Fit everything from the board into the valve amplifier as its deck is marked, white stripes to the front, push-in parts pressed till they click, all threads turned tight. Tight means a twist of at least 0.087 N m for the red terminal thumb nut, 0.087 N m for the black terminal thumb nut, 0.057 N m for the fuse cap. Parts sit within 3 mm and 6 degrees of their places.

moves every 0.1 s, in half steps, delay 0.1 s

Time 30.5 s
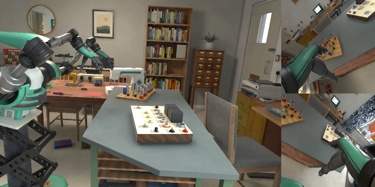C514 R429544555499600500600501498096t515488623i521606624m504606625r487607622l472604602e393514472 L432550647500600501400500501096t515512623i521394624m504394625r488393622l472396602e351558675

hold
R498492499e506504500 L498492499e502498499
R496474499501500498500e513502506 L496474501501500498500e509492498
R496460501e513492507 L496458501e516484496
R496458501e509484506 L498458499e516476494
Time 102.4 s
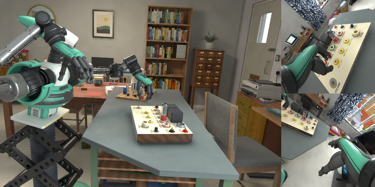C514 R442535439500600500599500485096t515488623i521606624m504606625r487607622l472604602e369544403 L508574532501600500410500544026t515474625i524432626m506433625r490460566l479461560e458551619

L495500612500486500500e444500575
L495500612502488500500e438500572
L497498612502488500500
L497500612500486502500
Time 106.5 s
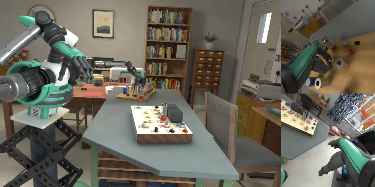C514 R442535439500600500599500485096t515488623i521606624m504606625r487607622l472604602e368544403 L501594689500600500402500481015t515469625i524440626m506439626r490460566l479461560e398545658

Lt503475491i498512496m500509495l501500497
Lr500500497
L500500500i497513495m499510495r500500497l501499497
L500486500t502477491r500500497
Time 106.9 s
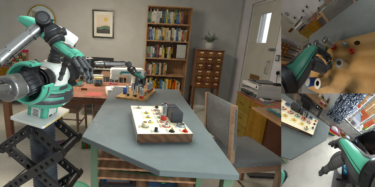C514 R442535439500600500599500485096t515488623i521606624m504606625r487607622l472604602e368544403 L501594689500600500402500481011t515467624i524441626m507439625r490460563l479461557e398545658

L500466500t502480493i498512496m499509497r500500497l500500498e500506500
L499442494t502484495i499510497m500507498r500500497l500500498
L500426484500502500500m500507497l500500498
L502416464500506500500r500499497l500499498
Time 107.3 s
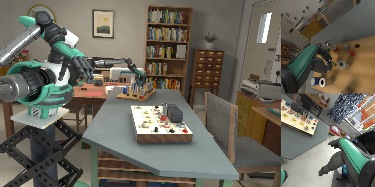C514 R442535439500600500599500485096t515488623i521606624m504606625r487607622l472604602e369544403 L501585688500600500402500481011t515467624i525441626m506440625r490460559l479461554e399546658

L505416444500508500500t502483494
L505428423500510500500t502482494m500508497l500499499
L507446407500512500500t503479492i497511496m500509496r500499499l500499499
L507464397500514500500t503477491i497513495m500510495
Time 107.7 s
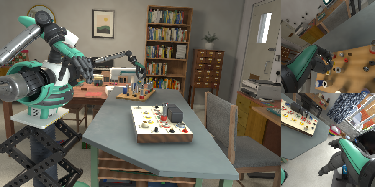C514 R442535439500600500599500485096t515488623i521606624m504606625r487607622l472604602e369544403 L502569675500600500401500487011t515467624i525441626m506440625r490459557l478459552e399545658

L508478393498516502500t503476491m500511495r499499499l500499499
L507490389498516502500r499499499
L507498389500516500500
L506500391500516500500
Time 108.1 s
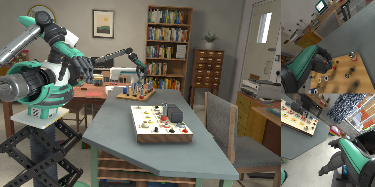C514 R442535439500600500599500485096t515488623i521606624m504606625r487607622l472604602e369544403 L504565652500600500400500498011t515467624i525441626m507440625r490458556l478458551e401545658

L509500389498516500500
L509500389498516500500
L507502389500516502500t503481493i497511496m499509496r500499500
L506502391500516502500t503483494i497510496m499508497
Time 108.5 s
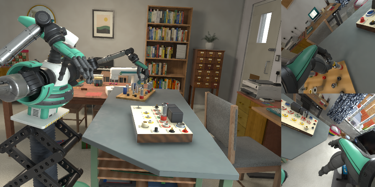C514 R442535439500600500599500485096t515488623i521606624m504606625r487607622l472604602e369544403 L506565628500600500400500510011t515467624i525441626m507440625r490458556l478458551e406546657

L508502391498516500500
L507502389498516500500t503483494m499507497e555504486
L507500389500516500500e558500480
L507498389500514500500e564504473
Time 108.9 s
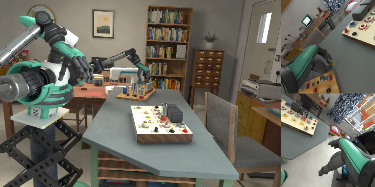C514 R442535439500600500599500485096t515488623i521606624m504606625r487607622l472604602e369544403 L508566604500600500402500522012t515467624i524441626m506440625r490457556l478458551e417548654

L506502391500514500500
L508502391498516500500
L508500391498516500500
L507500389500516500500
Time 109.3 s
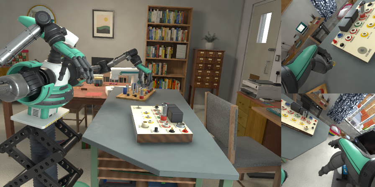C514 R442535439500600500599500485096t515488623i521606624m504606625r487607622l472604602e369544403 L510566580500600500405500533012t515467624i524441626m506440625r490457556l478458551e432549648

L507500389500516500500
L507502389498516500500e563498439
L508502391498516500500e557494437
L508500391498514498500t502482494i498511496m500507497
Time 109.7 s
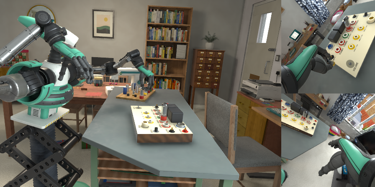C514 R442535439500600500599500485096t515488623i521606624m504606625r487607622l472604602e369544403 L511566556499600500410499544012t516467624i524441626m506440625r490457556l478458551e446550636

L506502391500514498500t502480493i498512496m500508497
L507506389500516500500t503477491i497513495m500510495
L506510391498516500500t503476491i497514495
L506516393498514500500
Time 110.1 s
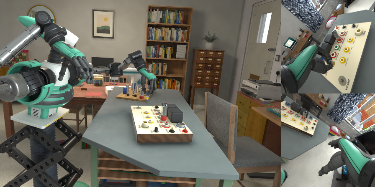C514 R442535439500600500599500485096t515488623i521606624m504606625r487607622l472604602e369544403 L513567532499600500416499554011t515467624i524440626m506440625r490457556l478458551e458549619

L507524399498514500500e527500426
L505536417498512498500
L505542442498508498500
L503540468
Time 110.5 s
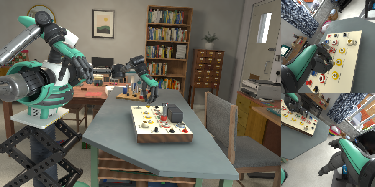C514 R442535439500600500599500485096t515488623i521606624m504606625r487607622l472604602e369544403 L514574512500600500421500561011t515467624i524441626m506440625r490457556l478458551e464550604

L500534490500502500500t502480492i498512495m500508496
L500518500t502483494i498511496m500506497
hold
hold
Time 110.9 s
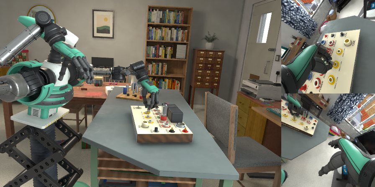C514 R442535439500600500599500485096t515488623i521606624m504606625r487607622l472604602e369544403 L515579510500600500422500563011t515467624i524441626m506440625r490457556l478458551e464553601

L498500500498500500500
L498504502494500499500
L497506503492500498500
L499508504
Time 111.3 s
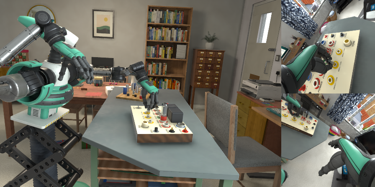C514 R442535439500600500599500485096t515488623i521606624m504606625r487607622l472604602e369544403 L515580510500600498422502562012t515467624i524441626m506440625r490457556l478458551e464554602

L500510502
L500512500
L500512500
L500510500
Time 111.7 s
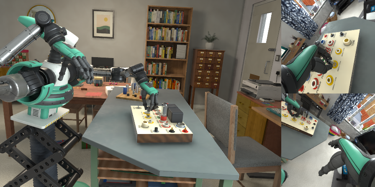C514 R442535439500600500599500485096t515488623i521606624m504606625r487607622l472604602e369544403 L515582510501600496422503563011t515467624i524441626m506440625r490457556l478458551e464556603

L500514500t502481493m500508497
L498516500t502479493i498513496m500509497
L498520502t503477491i497514495m500510496
L500522502
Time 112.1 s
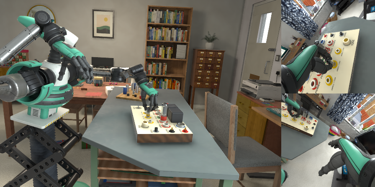C514 R441535439500600500599500485096t515488623i521606624m504606625r487607622l472604602e369544403 L514583510501600496422504563011t515466624i524441626m507440625r490457556l478458551e464556604

L500526502m499510496
L500524502t503477491
L498526502
L502500500502500500500
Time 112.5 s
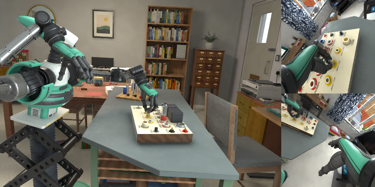C514 R441535439500600500599500485096t515488623i521606624m504606625r487607622l472604602e369544403 L514584510502600495422504563011t515466624i523440626m506439625r490457556l478458551e463557604

L502500500502500502500
hold
hold
hold
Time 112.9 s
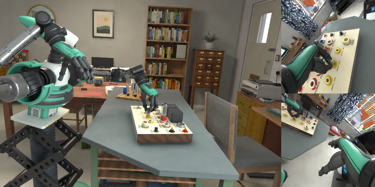C514 R442535439500600500599500485096t515488623i521606624m504606625r487607622l472604602e369544403 L514584510501600496422504563011t515466624i523441626m506440625r490457556l478458551e463557604

hold
L500500500t502486495i499508497m500507497
L500496500t500497500i500501500m500501500
Lt500501500i500499500m500499500
L500492500t500501500i499499500m500498500
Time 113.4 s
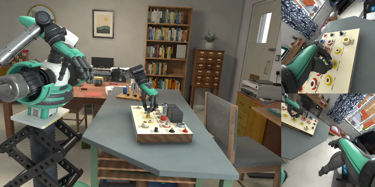C514 R442535439500600500599500485096t515488623i521606624m504606625r487607622l472604602e369544403 L515584510501600496422503563013t515468624i524440626m506439625r490457556l478458551e463557604

L500480502t500501500i499498500m500498500
L500464502t500502500i500498500m500498500
L498456508502498500500t500504499i500496499m500497499
L496454519t500501500m500499500r500501502l500501501
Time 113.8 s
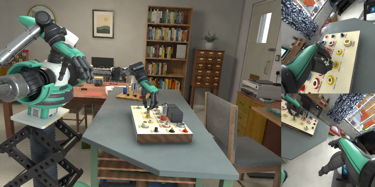C514 R442535439500600500599500485096t515488623i521606624m504606625r487607622l472604602e369544403 L514579510501600496422503562018t514470624i523437626m506436625r490457556l478458551e464555603

L494460544500494500500t500503500i500496500m500498500r500500504l501503503
L490470570500490500500i500498500r500501505l500501504
L485480591502488502500r500503505l501501503e473492572
L484486605502488502500t501501500m500499500r500503504l501500505e465494582
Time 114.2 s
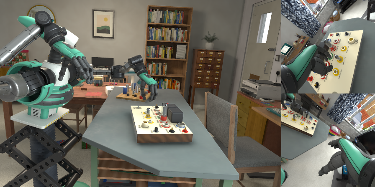C514 R442535439500600500599500485096t515488623i521606624m504606625r487607622l472604602e369544403 L513571521501600496419503558024t514473624i523433626m506434625r490458560l478460554e462553609

L483492611502486500500r500502503e456498584
L483498611502484502500r500500502l500500504e450502583
L483498609502486502500r500500502e442500581
L485502611502486502500
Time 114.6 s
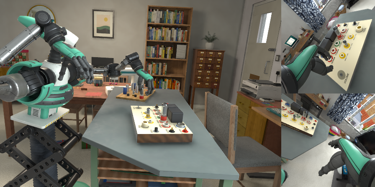C514 R442535439500600500599500485096t515488623i521606624m504606625r487607622l472604602e369544403 L509570545501600497413502549025t515473624i523433625m506433625r490460564l479461559e453552627

L485500611502486500500r500499501
L483502611502486500500
L483502609502486502500
L483502609502486502500
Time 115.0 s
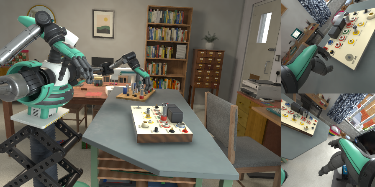C514 R442535439500600500599500485096t515488623i521606624m504606625r487607622l472604602e369544403 L506570569501600498408502539025t515473624i523433625m506433625r490460566l478461560e438552643

L483502609502486502500
L485500611502484500500
L485500611502484500500
L483502609502486500500
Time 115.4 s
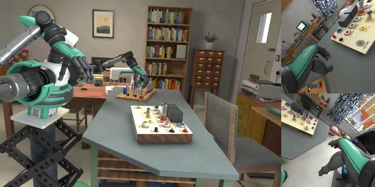C514 R442535439500600500599500485096t515488623i521606624m504606625r487607622l472604602e369544403 L502570593501600499404501529025t515473624i523433625m506433625r490460566l478461560e421549653

R500500500 L483504609502486500500
L485504609500486500500
L485508609500486502500e430490511
L483514609502486502500
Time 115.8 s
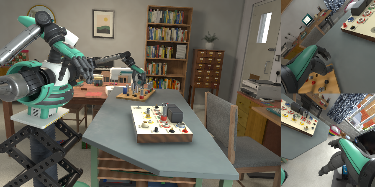C514 R442535439500600500599500485096t515488623i521606624m504606625r487607622l472604602e369544403 L498571616500600499402501519025t515473624i523433625m506433625r490460566l478461560e403545658

L484524605502486500500
L486536595502486500500
L489548575502488500500
L493554550
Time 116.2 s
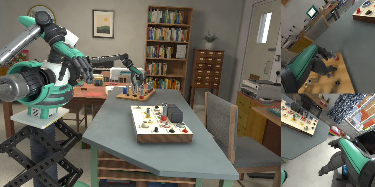C514 R442535439500600500599500485096t515488623i521606624m504606625r487607622l472604602e369544403 L495578638500600500400500508025t515473624i523433625m506433625r490460566l478461560e391543658

L496548526500496500500
L500536508
L500518500
hold
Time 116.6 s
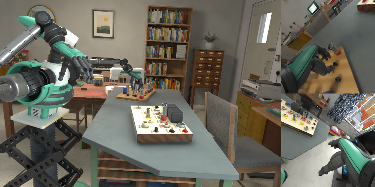C514 R442535439500600500599500485096t515488623i521606624m504606625r487607622l472604602e369544403 L494587643499600499400500506025t515473624i523433625m506433625r490459566l478461560e387542658

L500500500
hold
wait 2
L500506500
L500514500
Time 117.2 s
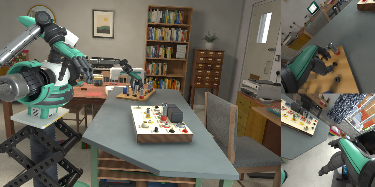C514 R442535439500600500599500485096t515488623i521606624m504606625r487607622l472604602e369544403 L494587643500600500400500506025t515473624i523433625m506433625r490460566l478461560e387542658

L500526500
L500534500
L500538500
L500536500t500498500i501503500m500503500
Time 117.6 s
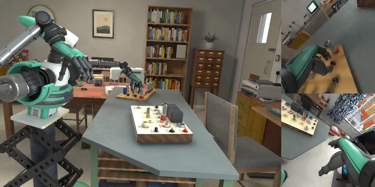C514 R442535439500600500599500485096t515488623i521606624m504606625r487607622l472604602e369544403 L495593643500600500400500506025t515473624i523433625m506433625r490460566l478461560e387542658

L500526500t500493500i501508500m500505500
L500516500t500490500i500505500e502506500
L500508500t500496500i500506500m500505500e502506500
L500504500i500504500m500505500e500504500
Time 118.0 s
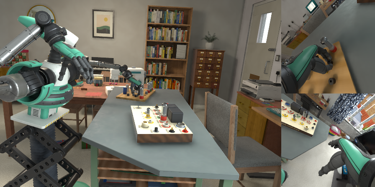C514 R442536439500600500599500485096t515488623i521606624m504606625r487607622l472604602e369544403 L495598643500600500400500506013t515467624i524439626m506438625r490460566l478461560e388542658

Lt500497499i499503499m500502499
Lt501488496i499504498m500503498r500500498l501500498
Lt502480493i498507497m500506497r500500497
Lt502480493i498508497m500507497l501500497
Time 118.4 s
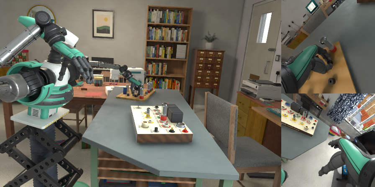C514 R442535439500600500599500485096t515488623i521606624m504606625r487607622l472604602e369544403 L495599643500600500400500506011t515466624i524441625m506439625r490460565l479460559e388543658

L500498500t502482494i498509497m500508497r500500497
L500484500m500508496r500500497l500500498
L500466498l500500498
L501442494r500500497l500500498
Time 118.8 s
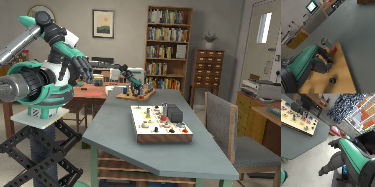C514 R442535439500600500599500485096t515488623i521606624m504606625r487607622l472604602e369544403 L495597643500600500400500506010t515464624i524440625m506439625r490460561l479460556e388542658

L505424487500498500500
L513410472500492500500r500499497l500499498
L518408455500488500500
L525420434502484500500
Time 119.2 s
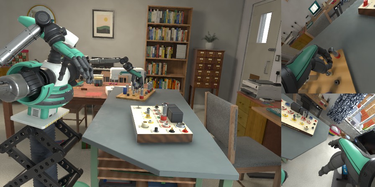C514 R442535439500600500599500485096t515488623i521606624m504606625r487607622l472604602e369544403 L496580638500600500400500502010t515464624i524440625m506439625r490459558l479460553e390542658

L533438419502480500500t503483494r500499498l500499498
L538458406500478500500
L539476400500476500500
L540490396500476500500r499498499e614524469
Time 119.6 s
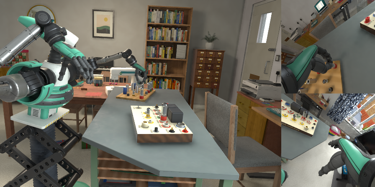C514 R442535439500600500599500485096t515488623i521606624m504606625r487607622l472604602e369544403 L503568620500600500401500487010t515464624i524440625m506439625r490458556l478459551e406546657

L542500397500476500500e612520458
L542504397500476500500
L540508396500478500500
L541508394500480500500
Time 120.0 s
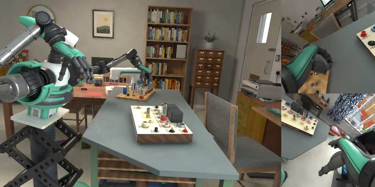C514 R442535439500600500599500485096t515488623i521606624m504606625r487607622l472604602e369544403 L513568598500600500405500470010t515464624i524440625m506439625r490457555l478458551e430551649

L541510394500480500500
L540512396500480500500
L538518398500478500500
L536524404500472500500e563498406
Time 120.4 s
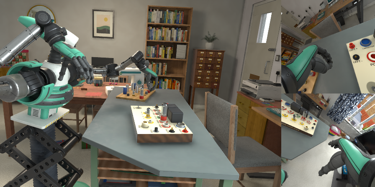C514 R442535439500600500599500485096t515488623i521606624m504606625r487607622l472604602e369544403 L521570576500600499411499455010t515464624i524440625m506439625r490457555l478458551e450553632

L535530411500468500500e553494403
L529538429500470498500e538506416
L521546445500476498500e522516437
L511544470500486500500
